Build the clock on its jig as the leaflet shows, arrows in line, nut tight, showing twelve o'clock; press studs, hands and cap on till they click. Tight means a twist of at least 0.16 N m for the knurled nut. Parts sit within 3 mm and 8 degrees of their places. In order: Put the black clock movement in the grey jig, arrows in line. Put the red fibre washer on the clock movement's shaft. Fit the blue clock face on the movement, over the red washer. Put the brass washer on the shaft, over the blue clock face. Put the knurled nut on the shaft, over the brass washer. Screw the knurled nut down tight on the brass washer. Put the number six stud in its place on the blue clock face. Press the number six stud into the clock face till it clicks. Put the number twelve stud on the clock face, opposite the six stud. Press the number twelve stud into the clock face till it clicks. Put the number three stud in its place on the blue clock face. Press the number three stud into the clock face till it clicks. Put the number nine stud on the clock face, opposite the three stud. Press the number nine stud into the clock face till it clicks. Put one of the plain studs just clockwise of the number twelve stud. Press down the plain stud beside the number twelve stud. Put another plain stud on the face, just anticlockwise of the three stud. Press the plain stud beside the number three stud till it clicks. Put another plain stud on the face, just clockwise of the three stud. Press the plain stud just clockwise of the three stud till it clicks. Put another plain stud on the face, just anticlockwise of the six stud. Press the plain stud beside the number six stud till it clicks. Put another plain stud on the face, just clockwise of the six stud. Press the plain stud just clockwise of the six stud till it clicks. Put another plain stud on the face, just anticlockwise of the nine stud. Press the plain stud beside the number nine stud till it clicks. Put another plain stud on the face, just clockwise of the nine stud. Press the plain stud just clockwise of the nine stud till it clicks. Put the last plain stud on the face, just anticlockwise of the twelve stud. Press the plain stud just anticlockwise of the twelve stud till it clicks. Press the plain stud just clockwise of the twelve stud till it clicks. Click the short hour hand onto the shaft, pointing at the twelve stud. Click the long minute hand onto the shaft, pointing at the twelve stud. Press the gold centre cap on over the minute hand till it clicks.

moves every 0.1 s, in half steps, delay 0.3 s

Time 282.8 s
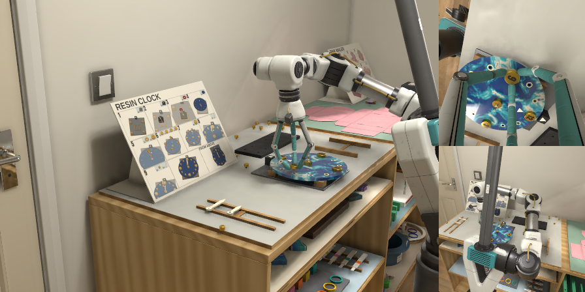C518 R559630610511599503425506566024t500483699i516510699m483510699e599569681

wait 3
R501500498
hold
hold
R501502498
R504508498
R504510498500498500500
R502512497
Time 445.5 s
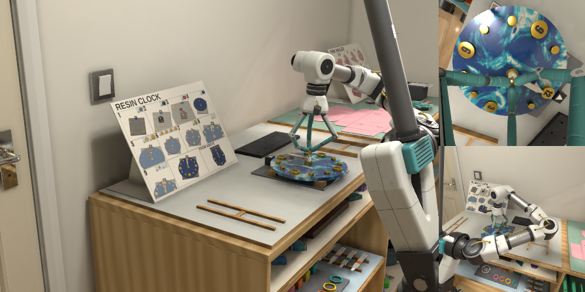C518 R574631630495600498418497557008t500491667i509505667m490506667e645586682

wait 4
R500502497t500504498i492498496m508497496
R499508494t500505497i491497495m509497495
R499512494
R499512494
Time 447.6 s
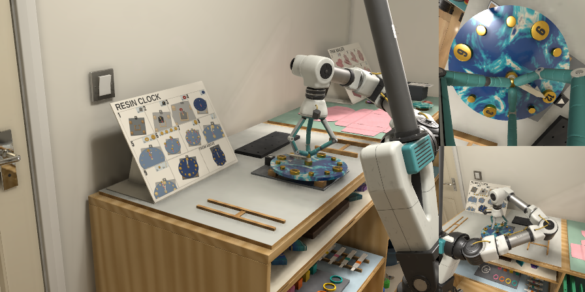C518 R574634629495600498418497557008t500492666i509506667m490507666e644587682

R501518498t500515491i476488484
hold
R501518498t500516489i478486485m522486486
R501514498
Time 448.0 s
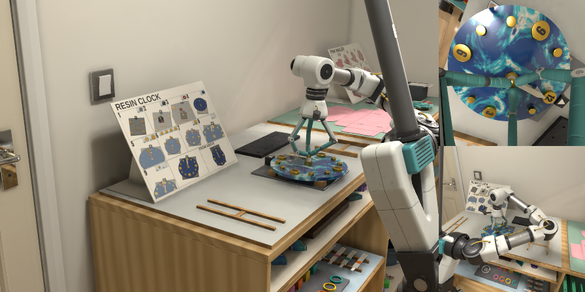C518 R574634629495600498418497557008t500493665i509506666m490507666e644587682

R501508498
R501500498
R501494498
R502492497
R502492497
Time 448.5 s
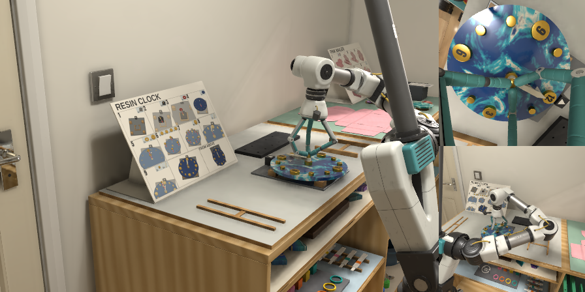C518 R574634629495600498418497557008t500492664i509506666m490507665e645587682

hold
hold
Ri478488485m521487486
Rt500508495i489494494m511493494
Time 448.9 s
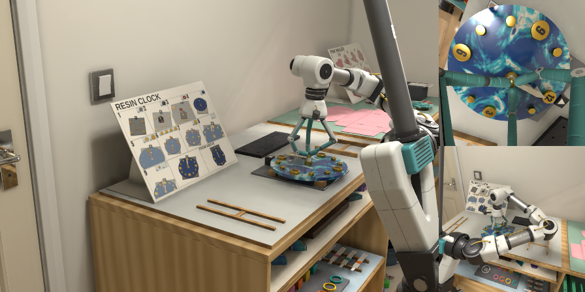C518 R573634629495600498418497557008t500492665i509505667m491507666e644587682

Rt500499500i499500500m501500500
Ri501500500m499500500
Rt500498500i501501500m498501500
Rt500497501i502501500m497501500
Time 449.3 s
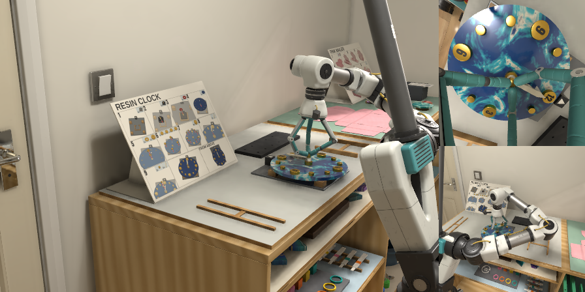C518 R574634629495600498418497557008t500492665i509505667m491506667e644587682

Rt500494501i504503500m496502500
Rt500494501i504502500m497501500
Rt500495502m498501501
Rt500498501
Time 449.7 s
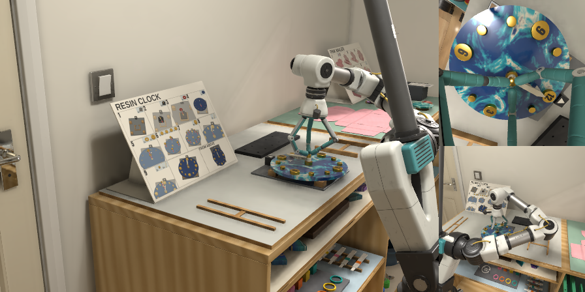C518 R574634629495600498418497557012t500489666i511506667m488507667e644587682

Rt500499501
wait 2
R500492497
R500484497
R500474497
R500464497e507484497
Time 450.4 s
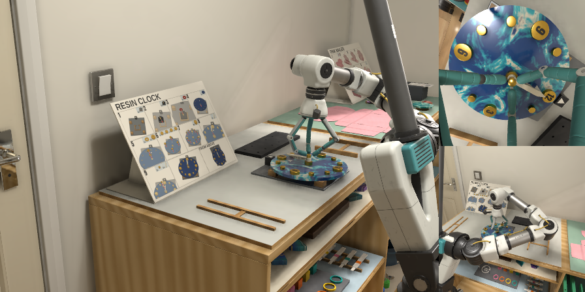C518 R574634629495600498418497557020t500483668i514508667m486509668e644587682

R500456497
R501450496
R502458497
hold
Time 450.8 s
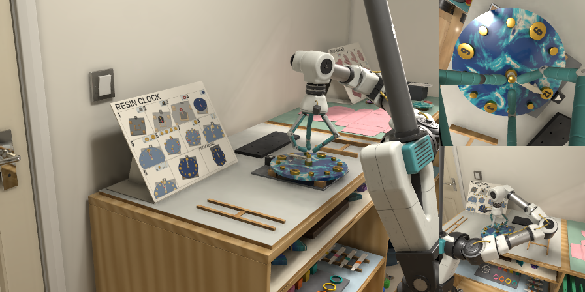C518 R574630629495600498418497557020t500483668i514508667m486509668e644586682

R500486497
R500494497
hold
hold
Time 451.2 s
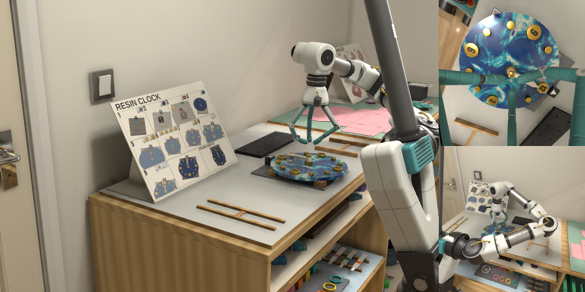C518 R574624629495600498418497557020t500483668i514508667m486509668e643582681

R501474491t500497500i503502500m497501500
R502450480t500491500i508505500m492504500
R507436451501500498500t500486502i512507502m488507502e481442485
R512438420502500497500t500486514i514508516m487507514e473428476
R516446397t500492513i508505514m491505514e459426471
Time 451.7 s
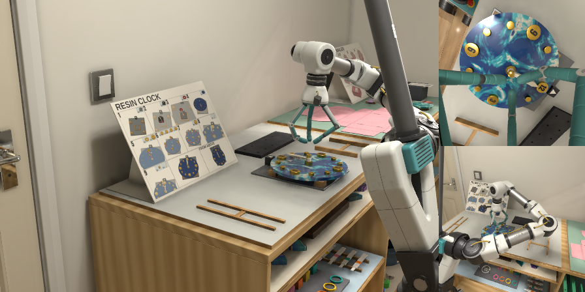C518 R574623629495600498418497557022t500483668i515508667m485509668e643582681

R518454383503500495500t500495511i505503511m495503511e443430470
R519460382502500494500e435438467
R518462383e438434459
R516468397501500496500
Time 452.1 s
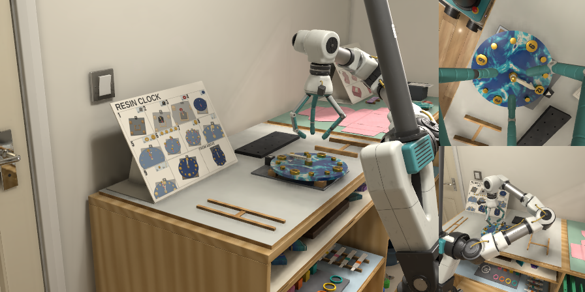C518 R575613619496600499418497557057t500466680i531518681m470517680e638571677

R513474419
R509484448500500497500
hold
R502496490
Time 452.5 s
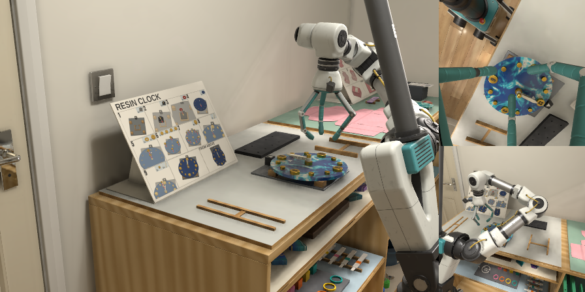C518 R578607601499600500418499557060t500464683i532518684m469518683e627559671

hold
R501498496
hold
hold
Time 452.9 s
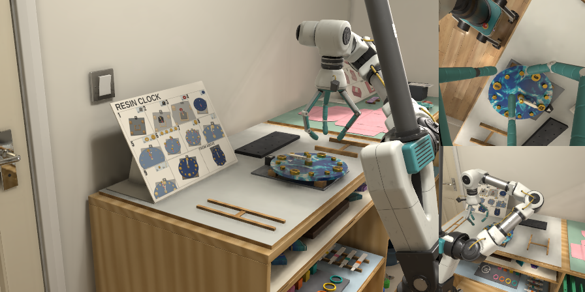C518 R579605595500600500418500557060t500464683i532518684m469518683e623556668

hold
hold
hold
hold
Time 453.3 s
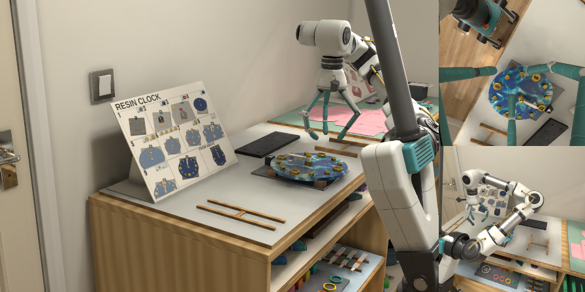C518 R579605595500600500418500557060t500464683i532518684m469518683e623556668

hold
hold
hold
hold
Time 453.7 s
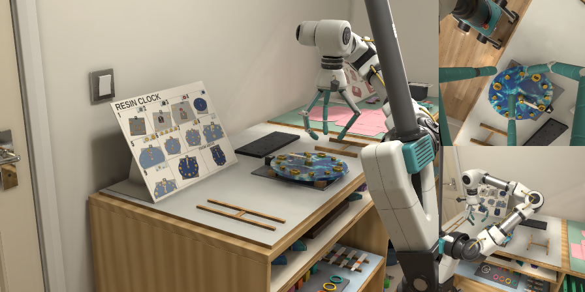C518 R579605595500600500418500557060t500464683i532518684m469518683e623556668

done
